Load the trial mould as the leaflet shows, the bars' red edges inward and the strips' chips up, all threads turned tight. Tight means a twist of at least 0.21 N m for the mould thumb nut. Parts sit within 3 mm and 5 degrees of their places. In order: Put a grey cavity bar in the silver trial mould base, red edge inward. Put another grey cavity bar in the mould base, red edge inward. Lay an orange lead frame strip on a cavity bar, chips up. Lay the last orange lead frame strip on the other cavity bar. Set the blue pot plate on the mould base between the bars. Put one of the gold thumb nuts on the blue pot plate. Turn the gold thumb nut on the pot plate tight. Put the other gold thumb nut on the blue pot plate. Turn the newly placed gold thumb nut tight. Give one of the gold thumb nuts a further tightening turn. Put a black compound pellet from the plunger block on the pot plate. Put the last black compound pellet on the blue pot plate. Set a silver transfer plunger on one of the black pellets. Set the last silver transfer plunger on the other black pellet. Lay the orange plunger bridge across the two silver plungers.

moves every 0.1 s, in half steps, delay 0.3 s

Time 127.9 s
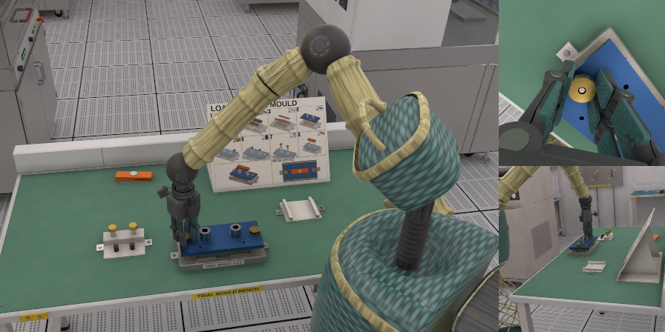C534 R458762545500600500573500568026e544621550

R496498501503612501500
R497498502502612499500
R497498502502604499500e463484424
R497498502503566501500
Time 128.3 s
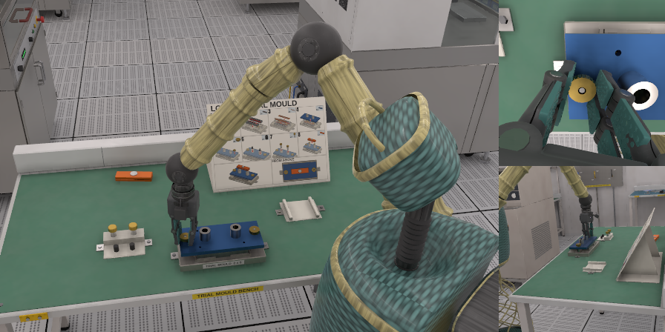C534 R458762545500600500598500481026e536614535

hold
hold
R497498502501500502500
R497498502500500500510
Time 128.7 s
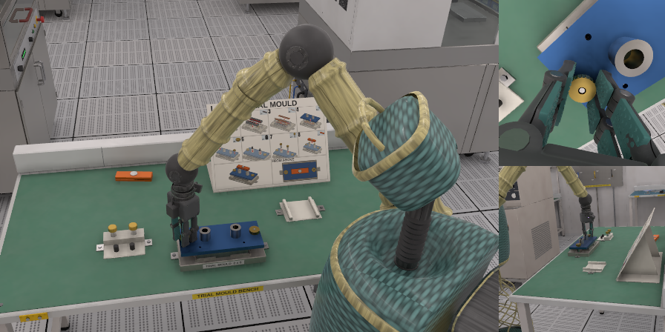C534 R457762545500600500570500429026e529611521

R496498501500500500508
R497498499501498502500
hold
R502498499500492500500
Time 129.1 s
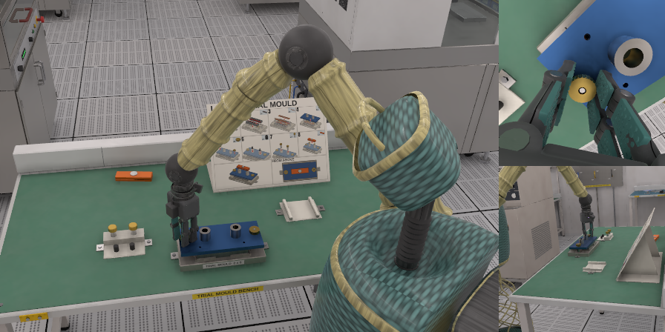C534 R457761545500600500569500428032e529611521

R500498500500454500500
R500500500500412500500e530512562
R501500502500392500500
R501500502500388500500e538524581
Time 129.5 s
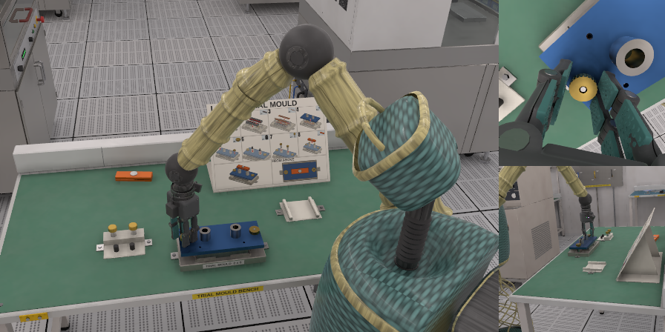C534 R457761545500600501574500433034e529611521

R500500500500388500500
R501500497500390500500e535532577
R502500499500390500500
R500500500500388500500e536540575
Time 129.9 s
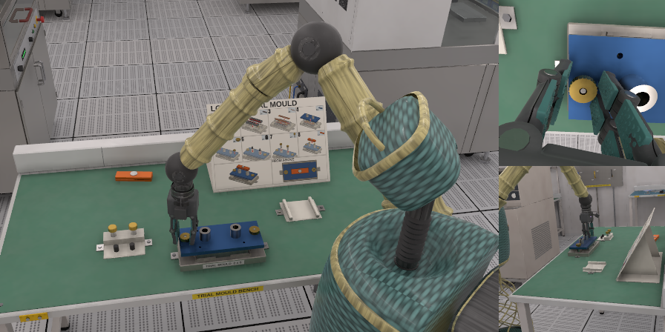C534 R457761546500600500600500506034e536614535

R500500500500388500500
R500500500500390500500e531546568
R500500500500390500500
R502502499500388500500e527548559
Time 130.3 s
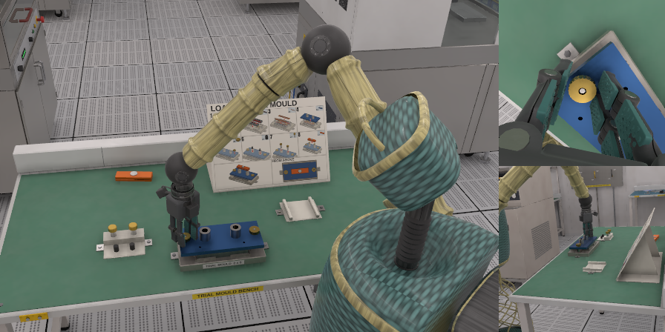C534 R457761545500600501563500578034e544621551

R502502499500388500500
R500500500500388500500e524550549
R499498498500390500500
R499500498500390500500
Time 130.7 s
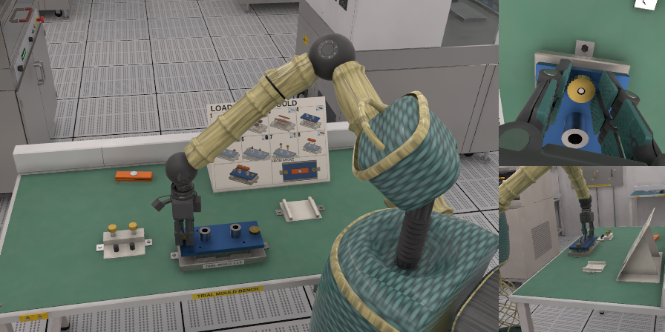C534 R457761545500600501484499599034e551631565

R502500499500390500500e517544537
R502500499500392500500
R500502500500394500500e516542530
R499500498500394500500
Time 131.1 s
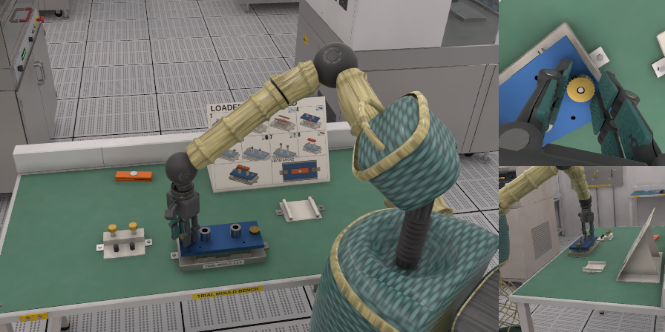C534 R457761545500600501417499556034e555640574

R499500498499394498500e511538524
R500500500500394500500
R500502500498426501500
R499500498498468501500
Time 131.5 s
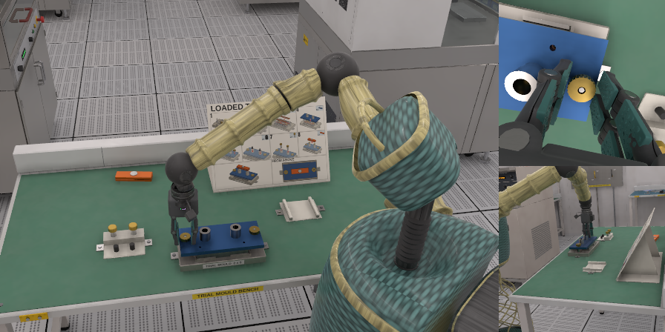C534 R457761546500600501402500480034e558649580

hold
hold
R502500499500500500466
hold
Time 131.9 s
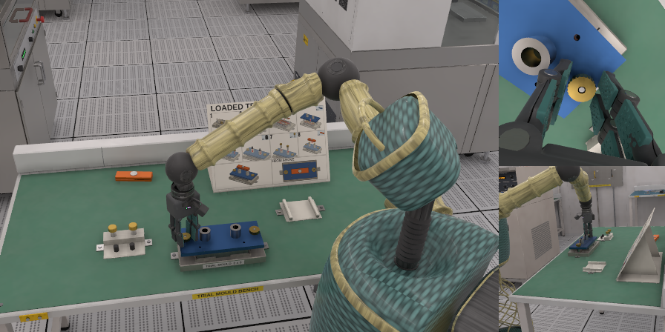C534 R457761546500600500420500440034e560654583

R500498500
hold
R500498500500502500500
R500498500500532500500e498494497
